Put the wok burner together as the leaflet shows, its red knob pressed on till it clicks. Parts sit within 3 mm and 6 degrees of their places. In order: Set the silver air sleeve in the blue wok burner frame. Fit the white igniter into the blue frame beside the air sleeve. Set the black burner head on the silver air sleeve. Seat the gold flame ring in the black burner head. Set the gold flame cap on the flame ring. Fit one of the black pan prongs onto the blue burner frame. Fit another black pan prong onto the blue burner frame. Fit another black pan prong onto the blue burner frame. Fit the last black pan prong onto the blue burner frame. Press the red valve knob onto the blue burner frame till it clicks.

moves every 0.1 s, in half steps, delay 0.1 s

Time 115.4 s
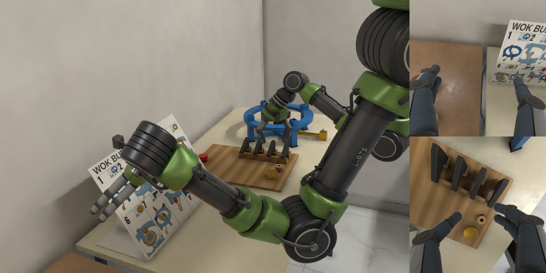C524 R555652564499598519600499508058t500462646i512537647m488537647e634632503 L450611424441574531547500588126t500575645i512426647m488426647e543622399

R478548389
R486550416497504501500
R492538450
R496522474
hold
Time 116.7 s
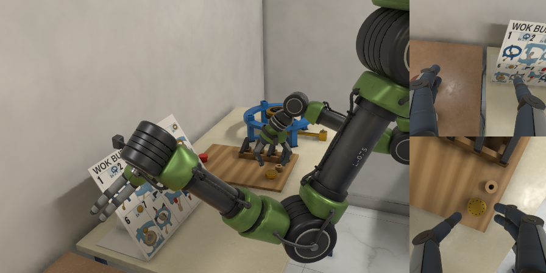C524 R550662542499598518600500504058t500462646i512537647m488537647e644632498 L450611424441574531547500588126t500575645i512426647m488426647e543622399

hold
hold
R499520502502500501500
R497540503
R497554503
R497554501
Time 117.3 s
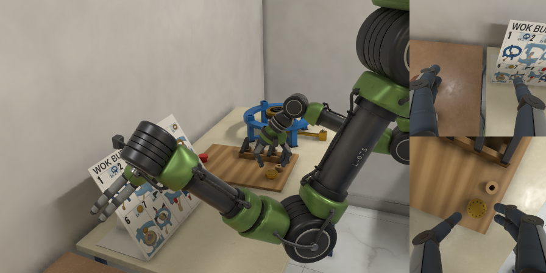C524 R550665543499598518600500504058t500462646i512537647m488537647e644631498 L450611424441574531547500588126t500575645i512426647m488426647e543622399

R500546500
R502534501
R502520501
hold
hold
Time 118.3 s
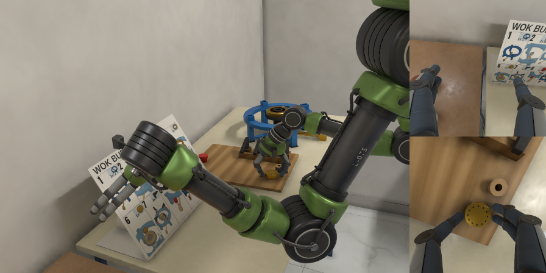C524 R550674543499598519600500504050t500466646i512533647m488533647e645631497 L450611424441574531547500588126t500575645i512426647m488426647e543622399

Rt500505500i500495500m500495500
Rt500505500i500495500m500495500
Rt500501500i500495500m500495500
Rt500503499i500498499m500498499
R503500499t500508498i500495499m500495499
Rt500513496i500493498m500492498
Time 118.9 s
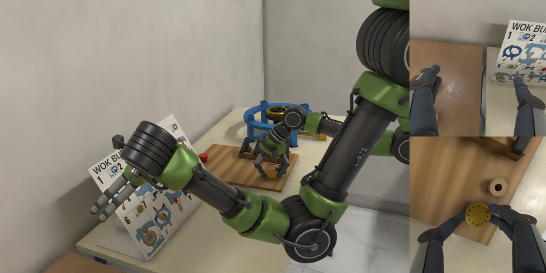C524 R550673543499598519600500504040t500470646i512527647m488527647e645631497 L450611424441574531547500588126t500575645i512426647m488426647e543622399

Rt500513496i500491498m500491498
Rt500513497i500490498m500490498
Rt500512497
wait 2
R504480506
R505460518
R512438545500498500500
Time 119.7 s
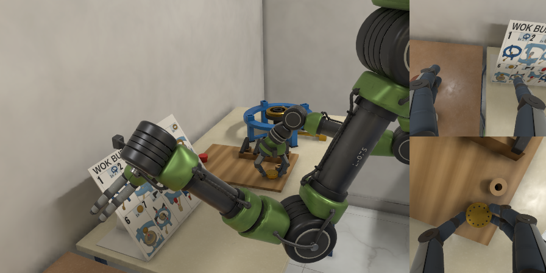C524 R550673543499598519600500504038t500473645i512527647m488528647e645631497 L450611424441574531547500588126t500575645i512426647m488426647e543622399

R519428575500496500500
R526426602500494500500
R531430620500494500500
R535436630500494500500
R537444636500494500500
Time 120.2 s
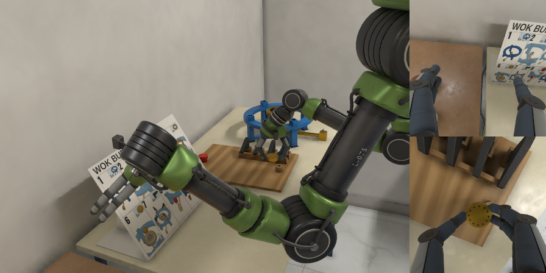C524 R553661556499598518600500507038t500473645i512527647m488528647e639632499 L450611424441574531547500588126t500575645i512426647m488426647e543622399

R538450638500494500500
R537452640500492500500
R536454642503492499500
R536456642503492499500
R538458643503494499500
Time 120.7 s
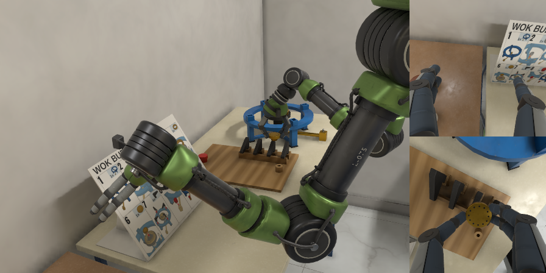C524 R559652582498598518599500511038t500473645i512527647m488528647e627631512 L450611424441574531547500588126t500575645i512426647m488426647e543622399

R539460641500494500500
R539462641500494500500
R537464640500492500500
R536466642500492500500
R536468642502492501500
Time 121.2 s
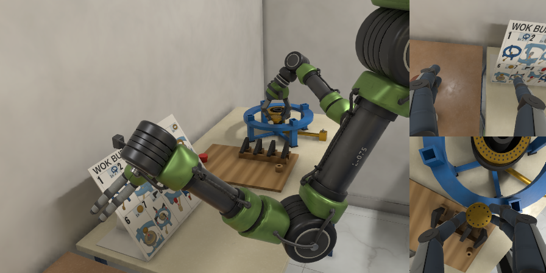C524 R565645609497598518599500516038t500473645i512527647m488528647e620626531 L450611424441574531547500588126t500575645i512426647m488426647e543622399

R536474642
R537482636502494501500
R532498613
R524510586501496498500
R516514551
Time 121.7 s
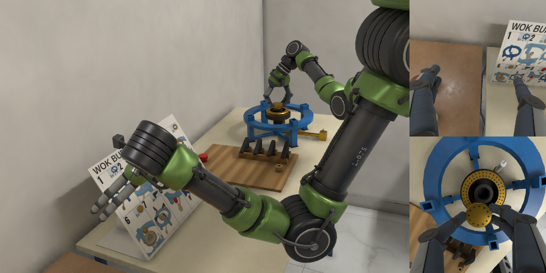C524 R572641635496598518598501520038t500473645i512527647m488527647e618616552 L450611424441574531547500588126t500575645i512426647m488426647e543622399

R508508526
R505502509502498501500
hold
hold
hold
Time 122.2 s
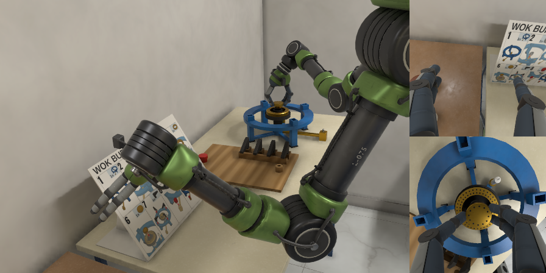C524 R573643642496598518598500521038t500473645i512527647m488527647e618612556 L450611424441574531547500588126t500575645i512426647m488426647e543622399

hold
R499502497501500498500
R497506497503500497500
R495510496
R497512497
R499512497
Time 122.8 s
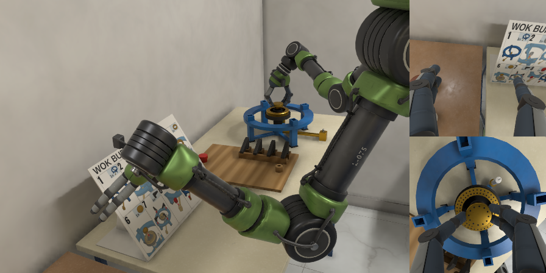C524 R573644642497598519598499522038t500473645i512527647m488527647e618613556 L450611424441574531547500588126t500575645i512426647m488426647e543622399

R501514498
R501514498
R501512498
R501508498t500510498i500490497m500490497
R501504498t500505499i500495499m500495499
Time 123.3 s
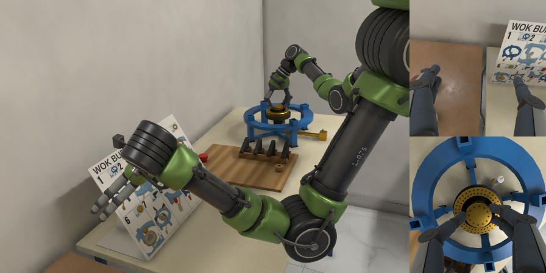C524 R573647642497598519598499522038t500473645i512527647m488527647e618613555 L450611424441574531547500588126t500575645i512426647m488426647e543622399

Rt500499500i500501500m500501500
Rt500499500i500502500m500502500
Rt500498500i500503500m500503500
Rt500497500i500504500m500504500
Rt500493500i500506500m500507500
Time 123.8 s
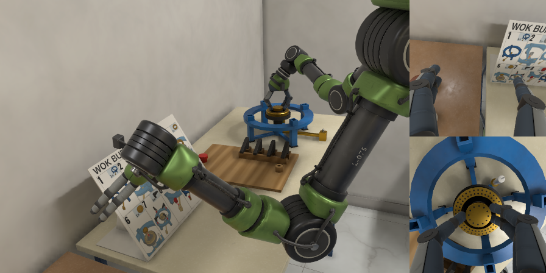C524 R573648642497598519598499522041t500471645i512529647m488529647e618613555 L450611424441574531547500588126t500575645i512426647m488426647e543622399

Rt500492500m500508500
Rt500491500i500503500m500508500
Rt500494500m500507500
Rm500506500
Rm500506500
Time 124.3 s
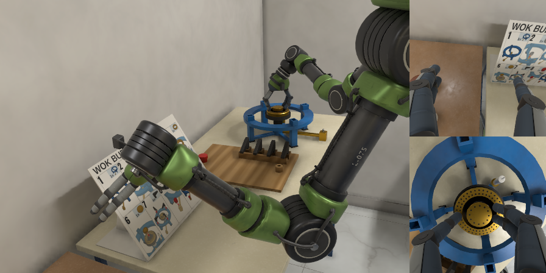C524 R572648642497598519598499522055t500462645i512535647m488534646e618613555 L450611424441574531547500588126t500575645i512426647m488426647e543622399

Rt500500501i500499499m500502500
Rt500507499i500495499m500497500
Rt500512499i500492499m500493500
Rt500513498i500492499m500491499
Ri500496500m500495500
Rt500492501i500507501m500506501
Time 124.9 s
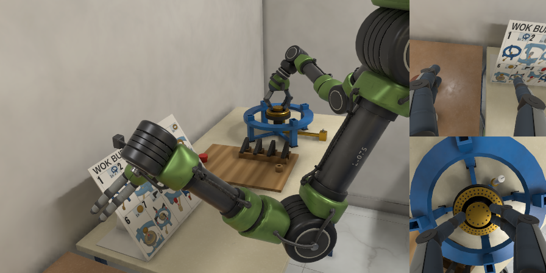C524 R573648642497598519598499522040t500471644i512528646m488528646e618613555 L450611424441574531547500588126t500575645i512426647m488426647e543622399

Rt500490502i500509501m500509501
Rt500490502
R500500496t500492501i500503500
R502500496i500499500m500505501
Ri500499500m500505501
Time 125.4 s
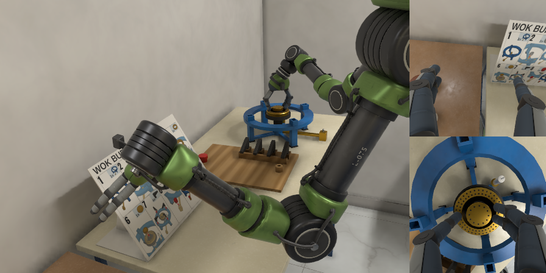C524 R572648642497598520598499522056t500461646i512536647m488533646e618613555 L450611424441574531547500588126t500575645i512426647m488426647e543622399

Rm500505501
Rt500501500
Rt500502500
Rt500504500m500505501
R502496496
R502482495500502500500t500503499m500505500
R500468487500504500500
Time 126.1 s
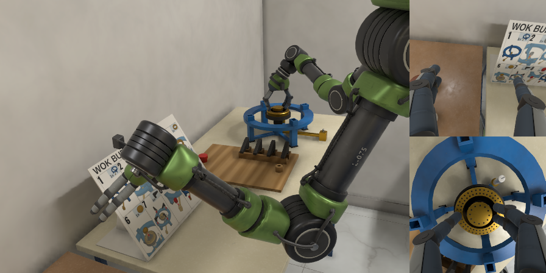C524 R572648641497598520598499522055t500463646i512535647m488535647e618613555 L450611424441574531547500588126t500575645i512426647m488426647e543622399

R493464462502512501500t500501500m500503500
R483472431504522500500m500498500
R473490395507532499500m500497500
R466506372510540498500m500497500
R462520357512546499500
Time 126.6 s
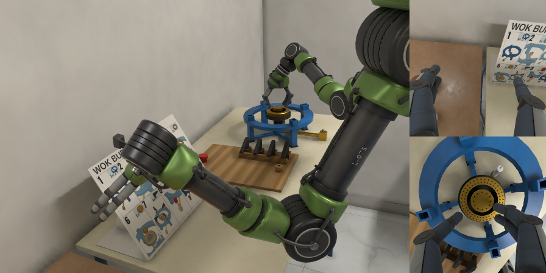C524 R571643634499598521599498513055t500464646i512535647m488537647e618618548 L450611424441574531547500588126t500575645i512426647m488426647e543622399

R462530353512548499500
R461536350512548499500
R462538353511548496500
R462540353511546496500
R465538361509544495500
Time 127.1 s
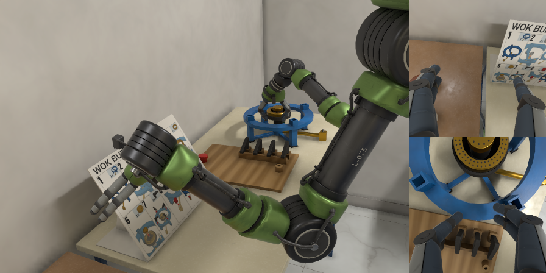C524 R563649607508596527598496482054t500464646i512535647m488536647e621628523 L450611424441574531547500588126t500575645i512426647m488426647e543622399

R470532378509538495500
R476526403506532496500
R484516438
hold
hold
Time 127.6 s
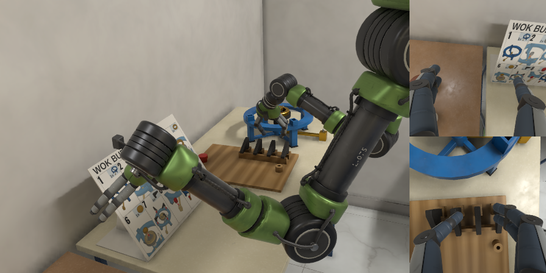C524 R558655585518594529591495459054t500464646i512535647m488536647e626631510 L450611424441574531547500588126t500575645i512426647m488426647e543622399

R502500496500502500500
hold
hold
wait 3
R502502501
R504502502
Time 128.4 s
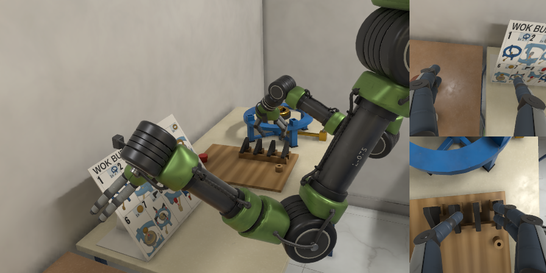C524 R557655584519594529590495457054t500464646i512535647m488536647e626631509 L450611424441574531547500588126t500575645i512426647m488426647e543622399

hold
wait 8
R502502501
R501518498500498500500
R501538498
R501550498
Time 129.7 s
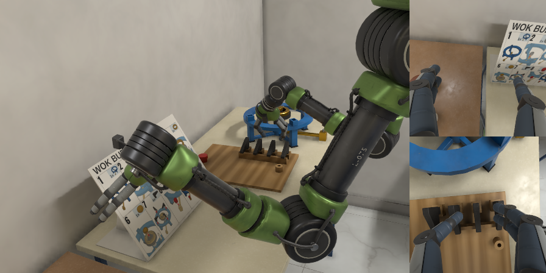C524 R557656584519594529590495457054t500464646i512535647m488536647e626631509 L450611424441574531547500588126t500575645i512426647m488426647e543622399

R500552500500498500500
R502544501
R503534499
R503522499
R503512499
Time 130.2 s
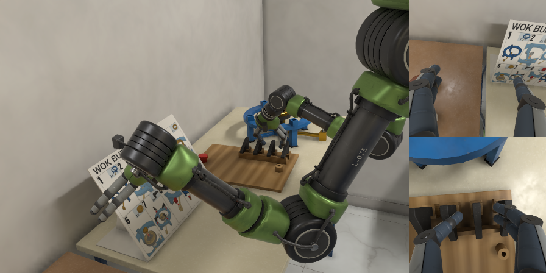C524 R557665584519594529591495458054t500464646i512535647m488535647e628631508 L450611424441574531547500588126t500575645i512426647m488426647e543622399

Rt500499500
Rt500504500i500496500m500496500
Rt500505500i500495500m500495500
Rt500505500i500495500m500495500
Rt500505500i500495500m500495500
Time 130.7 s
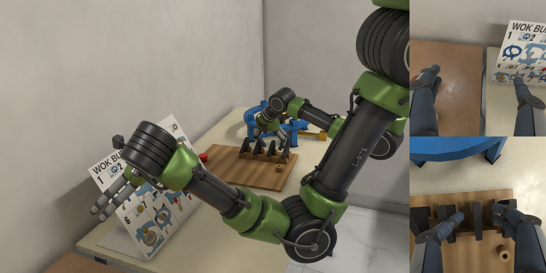C524 R557666584519594529591495458048t500467646i512532647m488532647e628631507 L450611424441574531547500588126t500575645i512426647m488426647e543622399

Rt500505500i500495500m500495500
Rt500505500i500495500m500494500
Rt500505500i500495500m500494500
Rt500505500i500495500m500494500
Rt500505500i500495500m500494500
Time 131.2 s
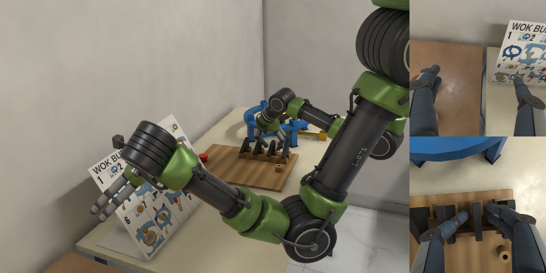C524 R557666584519594529591495458033t500475646i512525647m488525647e628632507 L450611424441574531547500588126t500575645i512426647m488426647e543622399

Rt500505500i500495500m500494500
Rt500505500i500495500m500494500
Rt500505500i500495500m500494500
Rt500505500i500495500m500494500
Rt500505500i500495500m500494500
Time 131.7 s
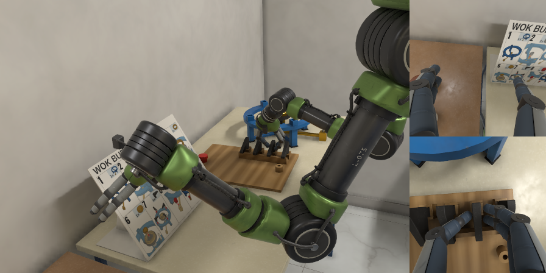C524 R557666584519594529591495458018t500482646i512518647m488516647e629631507 L450611424441574531547500588126t500575645i512426647m488426647e543622399

Rt500503500i500495500m500494500
Rt500500499i500495500m500499500
Rt500503499i500499500m500498499
Rt500510496i500495498m500493497
Rt500517493i500491496m500487495
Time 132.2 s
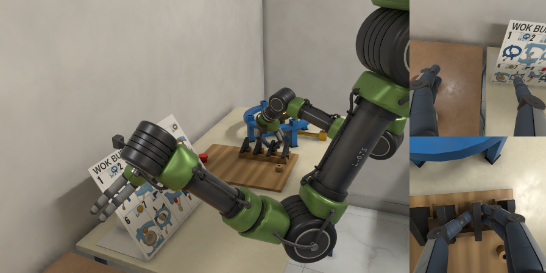C524 R557666584519594529591495458012t500484646i512513647m488512647e628631507 L450611424441574531547500588126t500575645i512426647m488426647e543622399

Rt500521491i500486494m500484493
Rt500519491
Ri500486494m500484493
hold
hold
R503480499
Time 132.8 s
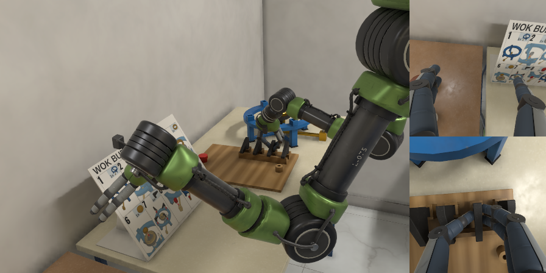C524 R557666584519594529591495458008t500487645i512513647m488512647e629632507 L450611424441574531547500588126t500575645i512426647m488426647e543622399

R503462499
R502440501
R502424505500498500500
R503404521500494500500
R504392544500490500500
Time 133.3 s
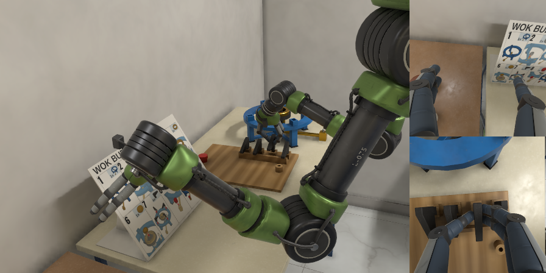C524 R557658584519594529591495459008t500487645i512513647m488512647e627631508 L450611424441574531547500588126t500575645i512426647m488426647e543622399

R506392573500482500500
R510402599500476500500
R513420620500470500500
R515436635500468500500
R516452642500466500500
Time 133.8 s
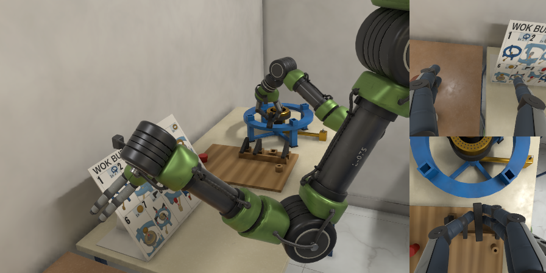C524 R558641599515594531596494471008t500487645i512513647m488512647e619629519 L450611424441574531547500588126t500575645i512426647m488426647e543622399

R515464645500464500500
R516472648500464500500t500517492i500485493m500483492
R515480650500462500500
R515484650500462500500
R515488650500462500500
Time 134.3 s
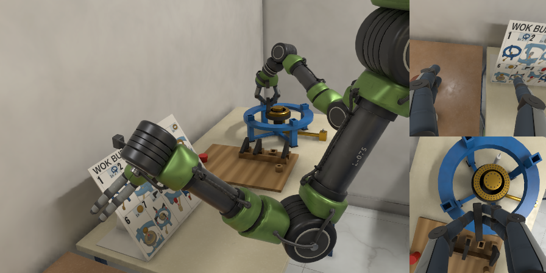C524 R560635627508594533600494494008t500487645i512513646m488512647e613621539 L450611424441574531547500588126t500575645i512426647m488426647e543622399

R515490650500464500500
R516492648500464500500
R515494645502464501500
R515498641502464501500
R512506622502470501500
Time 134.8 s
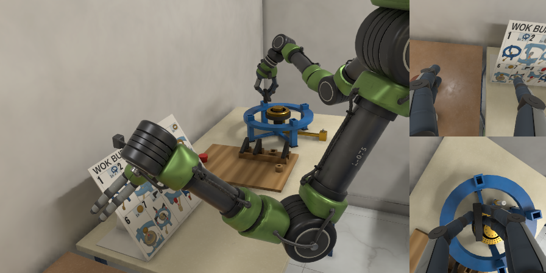C524 R562635656500594533598493518008t500487645i512513646m488512647e611606561 L450611424441574531547500588126t500575645i512426647m488426647e543622399

R509510595500476500500
R506510558500484500500
hold
hold
hold
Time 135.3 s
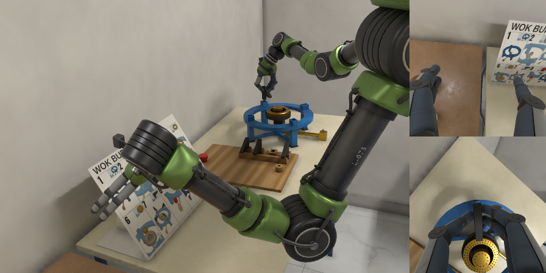C524 R564637671496594533595493531008t500487645i512512646m488512647e611590576 L450611425441574531547500588126t500575645i512426647m488426647e543622399

hold
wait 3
R500494496
R501492494
hold
R501494494
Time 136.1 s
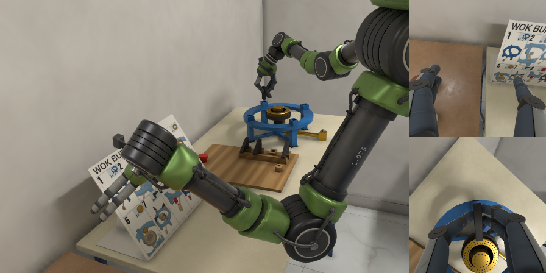C524 R564637671496594533595493531008t500487645i512512646m488512647e611589576 L450611424441574531547500588126t500575645i512426647m488426647e543622399

hold
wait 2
R502498496502500501500
R502502496504498500500
R502506496
R502510496
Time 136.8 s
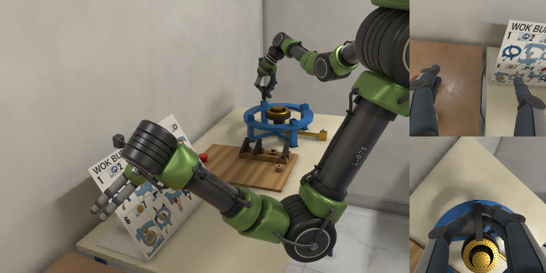C524 R564637671496594534595493531008t500487645i512512646m488512647e611590576 L450611424441574531547500588126t500575645i512426647m488426647e543622399

R502512496
R502512496
R502512496
R502512496
R502512496
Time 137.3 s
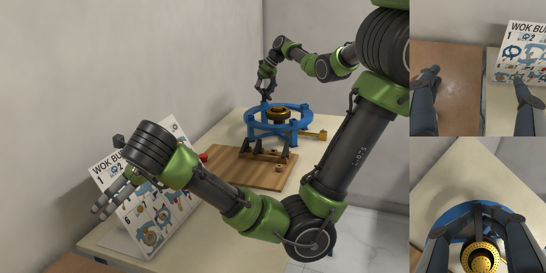C524 R564640671496594535595492532008t500487645i512512646m488512647e611591575 L450611424441574531547500588126t500575645i512426647m488426647e543622399

R502512496
R502512496
R502512496
R502512496
R502510496
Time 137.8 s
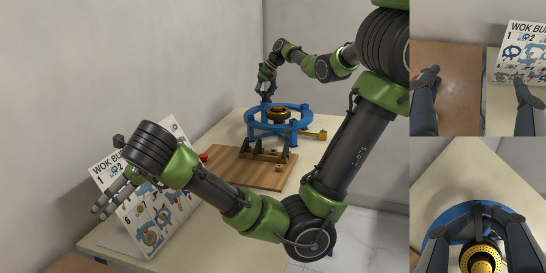C524 R564643671496594535595492532008t500487645i512512646m488512647e611591575 L450611424441574531547500588126t500575645i512426647m488426647e543622399

R502506496t500516493
R502504496t500508497i500493497m500492497
Rt500499500i500501500m500501500
Rt500499500i500502500m500502500
Rt500498500i500503500m500503500
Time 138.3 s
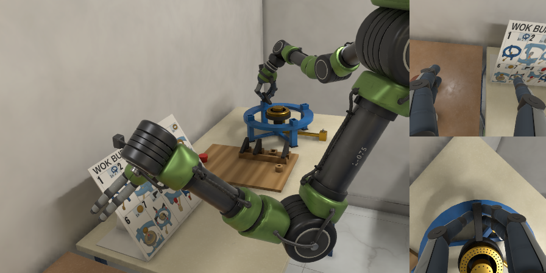C524 R564644671496594535595492532011t500485645i512514646m488513647e611591575 L450611424441574531547500588126t500575645i512426647m488426647e543622399

Rt500497500i500504500m500503500
Rt500494500i500505500m500507500
hold
Rt500497500m500504499
hold
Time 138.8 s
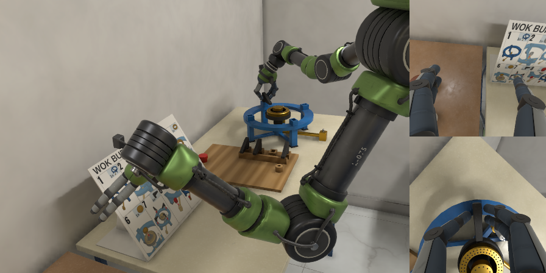C524 R564645671496594535595492532024t500479645i512519647m488520647e611591575 L450611424441574531547500588126t500575645i512426647m488426647e543622399

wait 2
R502478496
R501460487502502501500
R503450464504508502500
R505456432504514502500
R506472395506522501500
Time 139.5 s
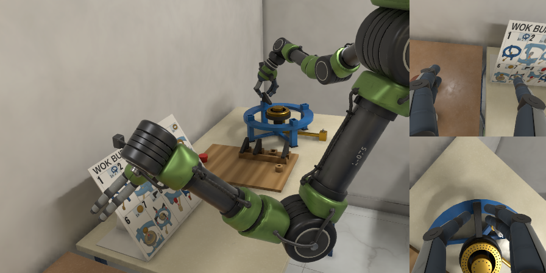C524 R564641670496593535595493531024t500479645i512520647m488520646e611593574 L450611424441574531547500588126t500575645i512426647m488426647e543622399

R507488369508528502500
R510504353508532502500
R510516344510534502500
R512522345510536502500
R510528344510536502500
